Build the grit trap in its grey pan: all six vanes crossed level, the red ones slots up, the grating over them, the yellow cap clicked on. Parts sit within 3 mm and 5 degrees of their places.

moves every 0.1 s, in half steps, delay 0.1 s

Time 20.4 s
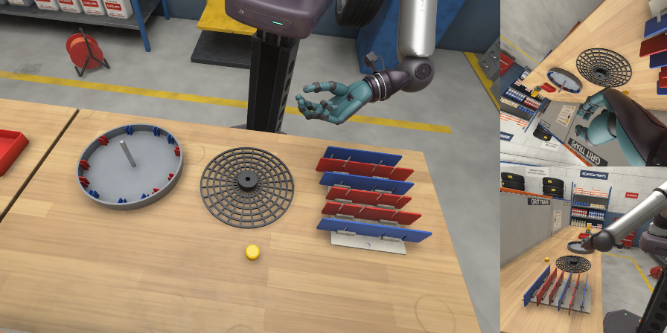C555 R536598366405470488472594482014t515532624i524561626m506562625r490540566l478539560e585525436

R532522473459504484500
R533522471458504482500
R533522471458506482500
R533522471460506481500
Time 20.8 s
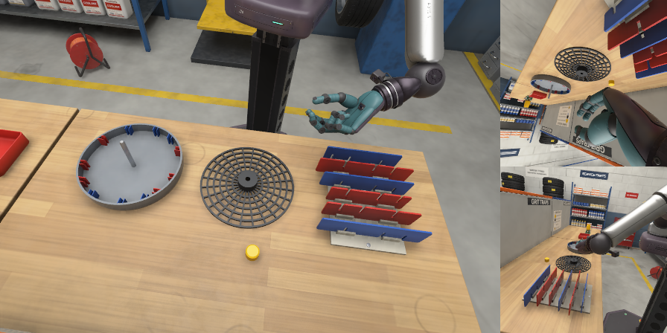C555 R542602361403478498480589459015t515532624i523562625m506562625r490540566l478539560e587530436

R535522473461506480500
R536522472461506480500
R536522472460506478500
R538524470460506478500
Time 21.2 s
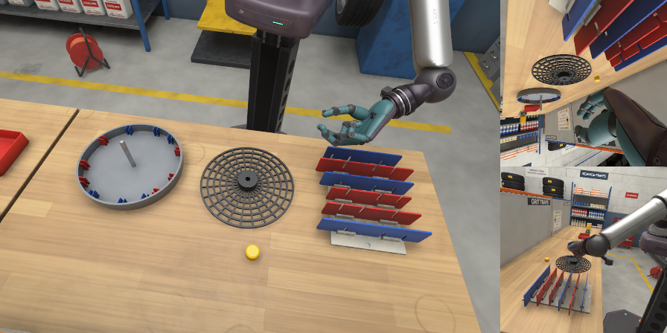C555 R547607356401489505488579441015t515532624i523562625m506562625r490540566l478539560e589535436

R539524472460506478500
R539524472463506478500
R539524472462506477500
R541524471463508476500
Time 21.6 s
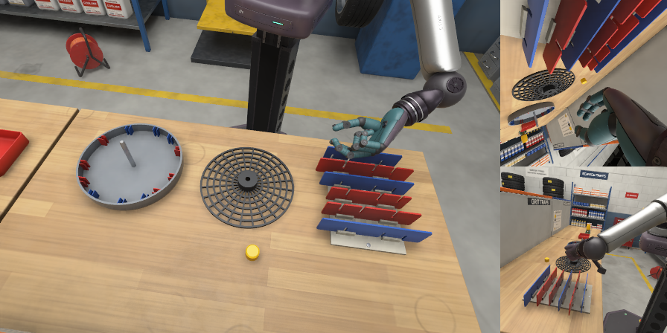C555 R555612350401506511495561421015t515532624i523562625m506562625r490540566l478539560e590539436

R541524471463508476500
R541526471463508476500
R542528472465508474500e507540499
R542528472463508473500e506538498
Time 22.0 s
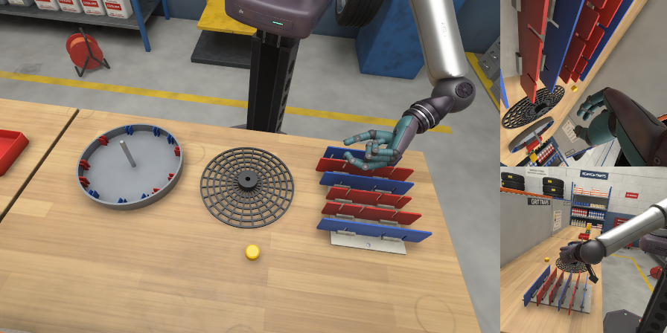C555 R563618345404523512499542409015t515532624i523562625m506562625r490540566l478539560e591544435

R545528473465508471500
R545528473465508471500
R545532473465508471500
R545536473467510470500
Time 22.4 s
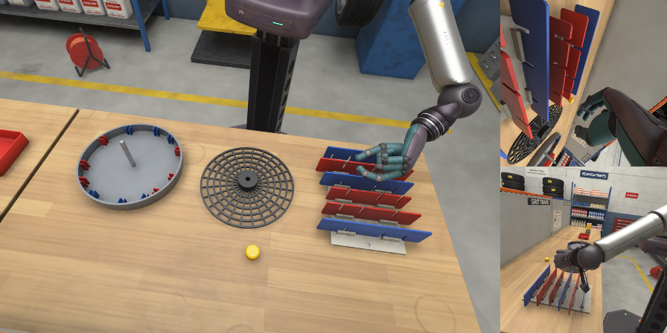C555 R571624339410542510499521402015t515532624i523562625m506562625r490540566l478539560e592550434

R542540475468510472500
R538540478472508474500
R530536484478506479500
R521528488486504485500
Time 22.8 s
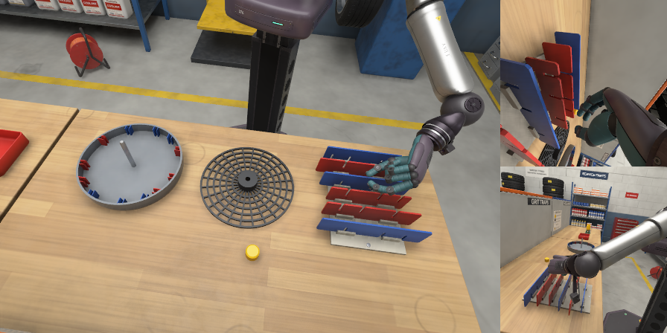C555 R580632334419559505495502400015t515532624i523562625m506562625r490540566l478539560e592557433

R511516494491502492500
hold
hold
hold
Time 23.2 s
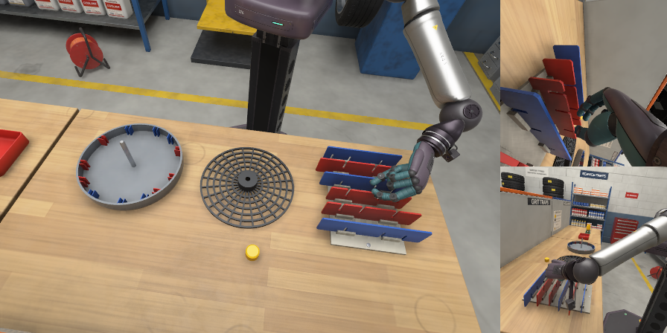C555 R583636332423564502493496400015t515532624i523562625m506562625r490540566l478539560e591561432

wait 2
R498496504
hold
R498496504
hold
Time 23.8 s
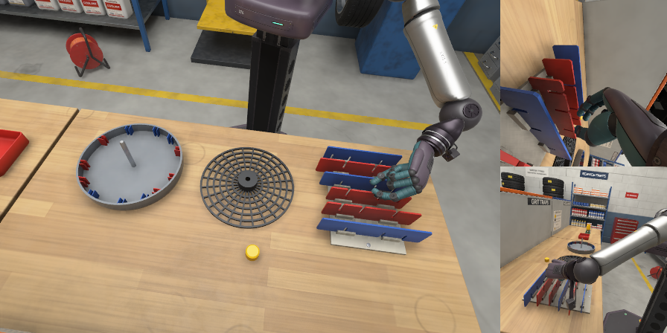C555 R583636332423564502493495400015t515532624i523562625m506562625r490540566l478539560e591561432

hold
R498520501
R497540500t500506500i500495500m500495500
R496552501500502500500
R498546501t500506500i500495500m500494500
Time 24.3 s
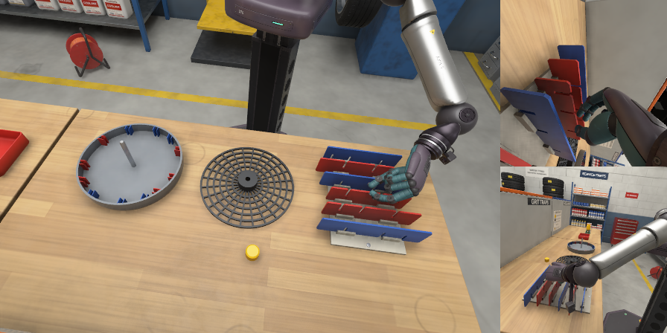C555 R583640332423564502493495400010t515534625i524560626m506559626r490540566l478539560e591563431

R498530501t500505500i500495500m500494500
Rt500505500i500495500m500494500
Rt501500500i500494500m500499500
Rt502505498i500498499m500497498l501500499
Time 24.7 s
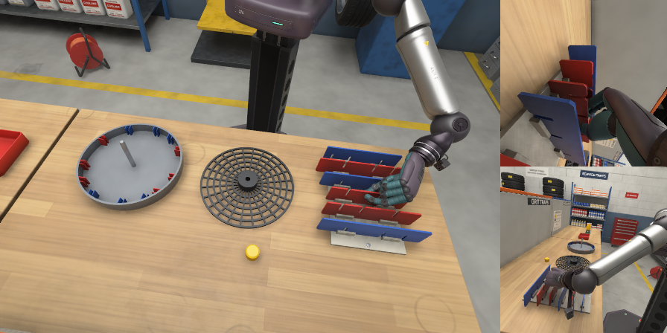C555 R583645332423564503493495400001t514538625i524555626m506554627r490540566l478539560e589568429

Rt502511496i499497498m500495497r500501498l501500498
R497496502t502516494i498495497m500494496r500500497l501500497
R498478504r500500497
R498452504t502514495m499493497r500500497l501500497
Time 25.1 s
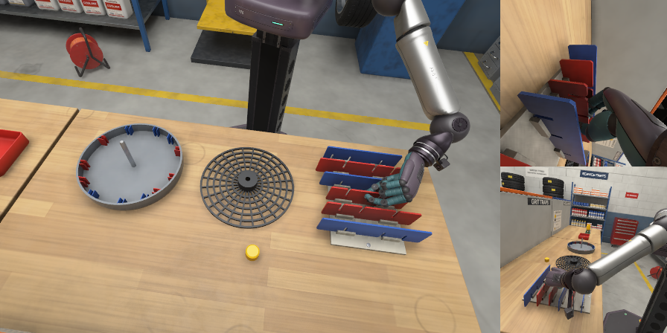C555 R583645332423564503492496400000t515540624i524554625m507554625r490540564l479539557e589568429

R500418503t502513496r500500497
R496394501r500500497l500500498
R474388503r500500497l500500498
R444398503
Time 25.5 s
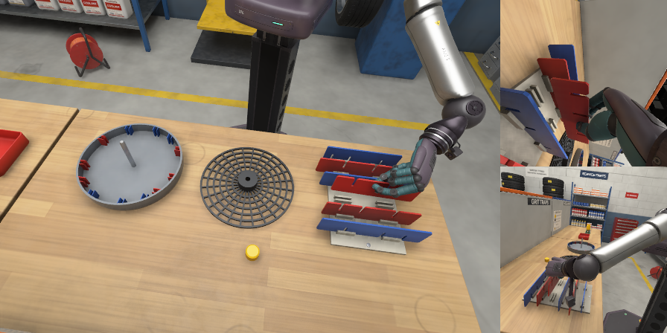C555 R582631332423564503493495400000t515540624i523554625m506554626r490540560l479539555e591559432

R411424506r500501498l500501498
R388448506e500440523
R375468506e498458514
R371480507r500501499l500501499
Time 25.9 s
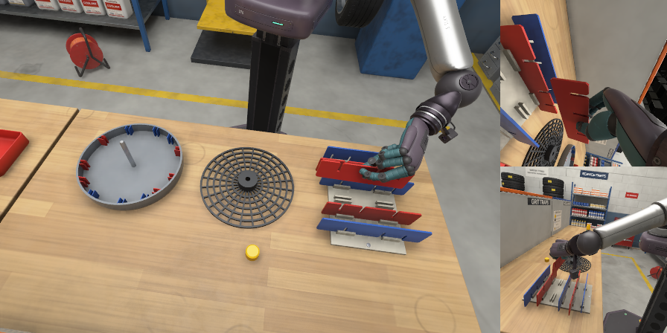C555 R567618332423564503493495400000t515540624i523555625m506554626r490541558l479540552e592544436

R370488505
R370492505
R368496507r499501499l500501499
R369498508501502502500
